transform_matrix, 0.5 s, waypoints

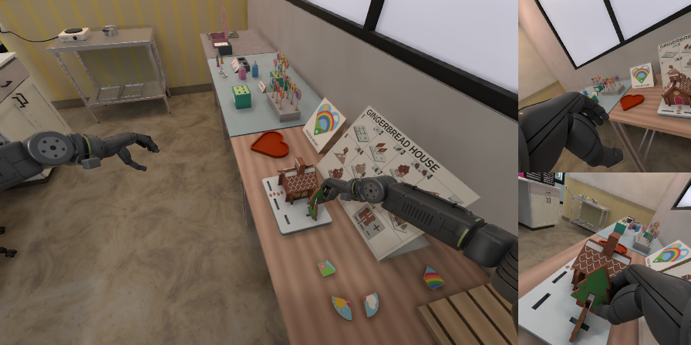R 595 -161 109, -7 36 -93, 94 34 6, 3, tips 12 33 104, 18 49 105, 3 49 105, -11 44 102, -23 45 91. L 541 342 300, 22 -38 -90, -91 25 -32, 45, tips 12 -10 104, 18 -68 106, 4 -68 105, -10 -69 102, -23 -70 92. Base. Camera 134 8 703, 69 6 -72, 9 -100 0
right matrix: -0.343 0.937 -0.069 0.595 0.866 0.343 0.363 -0.161 0.364 0.065 -0.929 0.109; gripper: 0.003; thumb: 0.012 0.033 0.104; index: 0.018 0.049 0.105; middle: 0.003 0.049 0.105; ring: -0.011 0.044 0.102; little: -0.023 0.045 0.091
left matrix: -0.351 -0.911 0.215 0.541 -0.891 0.254 -0.377 0.342 0.288 -0.324 -0.901 0.300; gripper: 0.045; thumb: 0.012 -0.010 0.104; index: 0.018 -0.068 0.106; middle: 0.004 -0.068 0.105; ring: -0.010 -0.069 0.102; little: -0.023 -0.070 0.092
base: 0.000 0.000 0.000

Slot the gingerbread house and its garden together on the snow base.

right matrix: -0.339 0.938 -0.076 0.595 0.866 0.343 0.363 -0.161 0.366 0.057 -0.929 0.085; gripper: 0.000; thumb: 0.014 0.044 0.101; index: 0.017 0.041 0.102; middle: 0.003 0.045 0.103
left matrix: -0.351 -0.911 0.215 0.541 -0.891 0.255 -0.376 0.341 0.287 -0.324 -0.901 0.300; thumb: 0.013 -0.010 0.104; index: 0.018 -0.067 0.105; middle: 0.004 -0.067 0.105; ring: -0.011 -0.068 0.102; little: -0.023 -0.070 0.091
